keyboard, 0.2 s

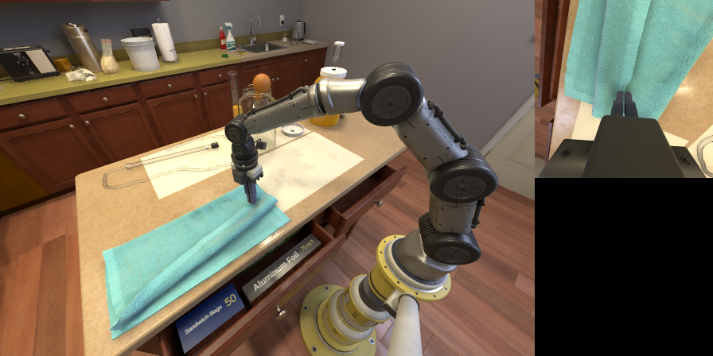R -48 465 391, 6 100 -5, -81 8 58, 2. Camera 497, 0 69 72, 100 0 0

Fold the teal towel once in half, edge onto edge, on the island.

> r16 x1
